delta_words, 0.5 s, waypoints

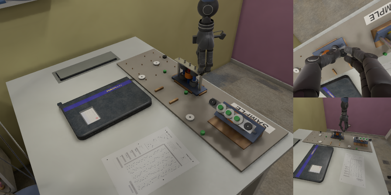R 210 554 837, 1 100 -3, 4 -3 -100, 10, tips 0 -17 175, 15 15 178, -15 17 178. Base. Camera 705, -4 65 76, 100 7 0

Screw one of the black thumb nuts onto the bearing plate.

R right 2 down 1 near 2 cw 56 close 10t500503499i500497499m500498499 B500500500
